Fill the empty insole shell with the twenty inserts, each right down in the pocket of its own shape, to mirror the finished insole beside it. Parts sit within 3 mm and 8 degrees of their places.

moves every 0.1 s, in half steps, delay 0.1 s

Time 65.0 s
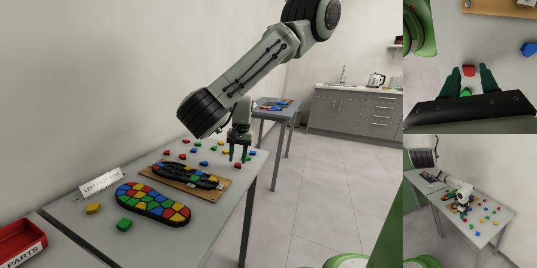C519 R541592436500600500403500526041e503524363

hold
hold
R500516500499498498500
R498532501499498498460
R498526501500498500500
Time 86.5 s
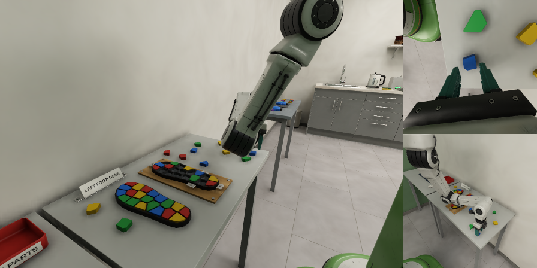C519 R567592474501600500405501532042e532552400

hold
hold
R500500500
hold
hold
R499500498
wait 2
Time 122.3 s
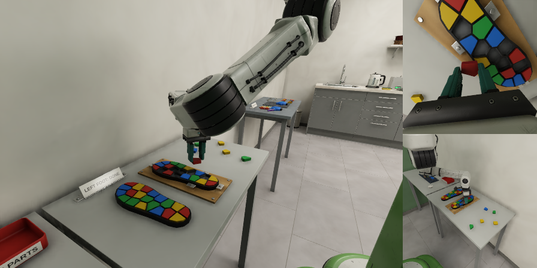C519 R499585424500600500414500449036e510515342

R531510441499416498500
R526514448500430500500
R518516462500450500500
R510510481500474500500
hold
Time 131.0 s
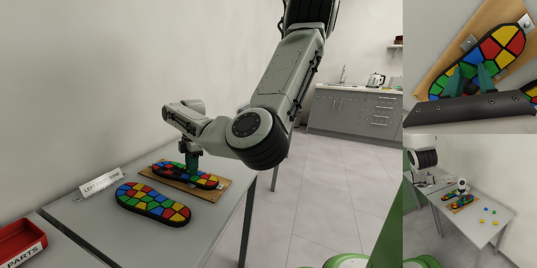C519 R494593415500600500540500409038e528529339

R500492500
R500478500
R511472515500500500504
R527476540
R547482570e475522544
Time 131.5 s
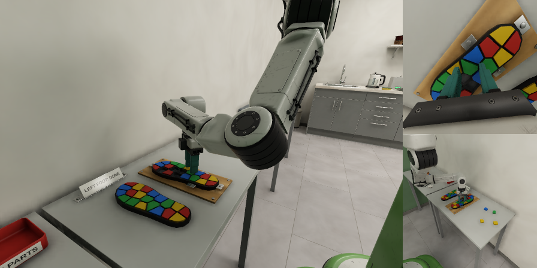C519 R495589416500600500541500409039e527529339

R562484591500502500500e470532568
R571488607e474542587
R574492612e468536597
R574496609e452518601
R574502609500502500500e446508607
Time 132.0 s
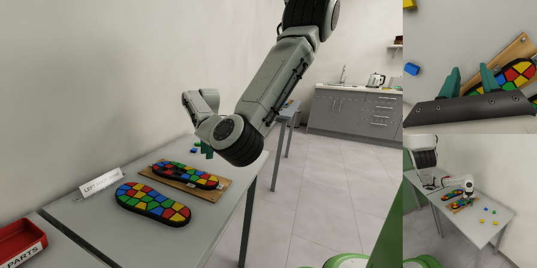C519 R510586439500600500540500408043e521537357

R574506610e462512614
R574510610e474512619
R566518598e492514606
R551530577502502499500
R532530548
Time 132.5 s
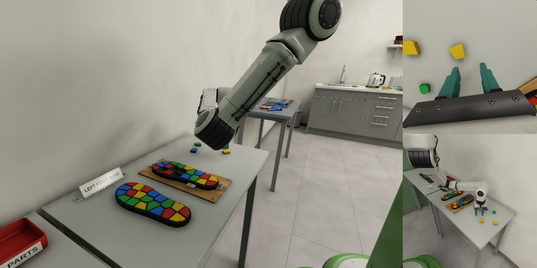C519 R529588467500600499539500408043e512540387

R515516522
R501504506
hold
hold
R500518500
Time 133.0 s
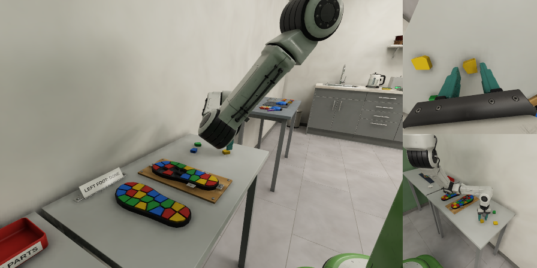C519 R533592473500600500538500408043e514542393

R500534500500500500460
R500528500500500500460
R500510500500500500460
R500500500
R499498498500500500461
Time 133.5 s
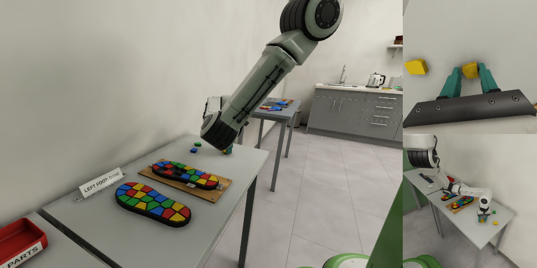C519 R533597474500600500538500408035e516543392

hold
R500496500
R500476500
R497456499500504500500
R485450486498522501500e465474495
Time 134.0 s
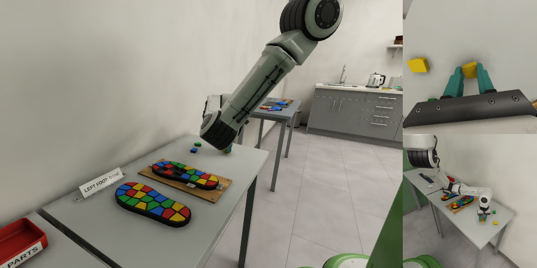C519 R533594473500600500538500407031e515543392

R469458470500544500500e446456478
R449472451500568500500
R438484441500584500500
R435490436500592500500
R435492436500594500500e443414436
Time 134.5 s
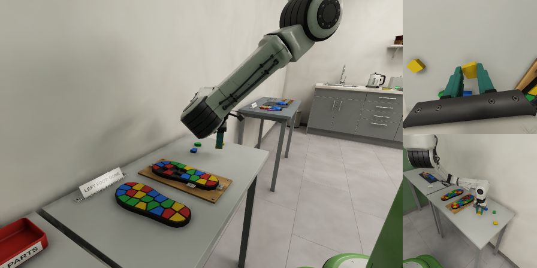C519 R522586463500600500485500401031e502531384

R434494437500594500500
R434494437497594499500
R434496437497594499500
R434498437500594500500
R434502437502594499500e482420448
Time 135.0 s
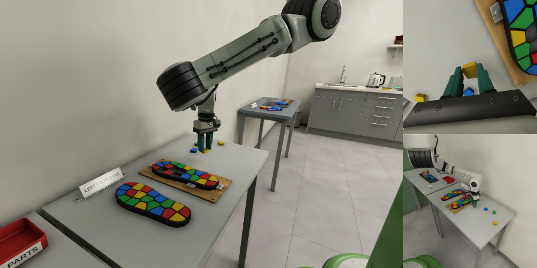C519 R505584446500600500416500446031e490509368

R435504436500594500500e486424455
R435506438500594500500e491432461
R434506437500594500500e496438465
R434508437500594500500e500446468
R437510439500590500500e502454471
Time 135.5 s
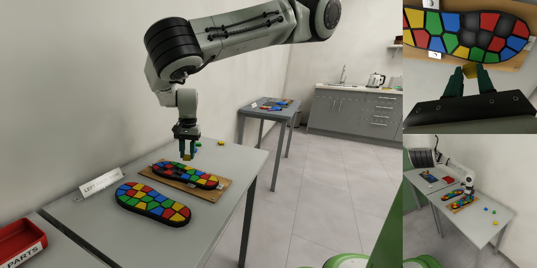C519 R487586429500600500404500527031e487491357

R450512448500574500500e504472479
R463514464501556502500e504484486
R480510481501532502500
hold
hold
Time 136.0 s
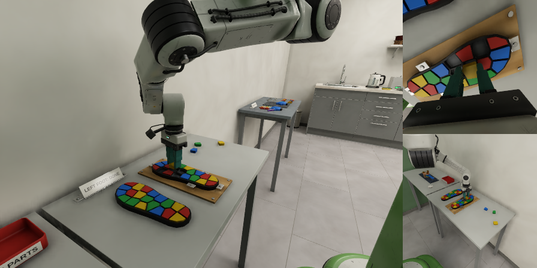C519 R477589420500600500429500570031e488484352

hold
R500500500
hold
R500504500
R502508499
R502512499
R500514500
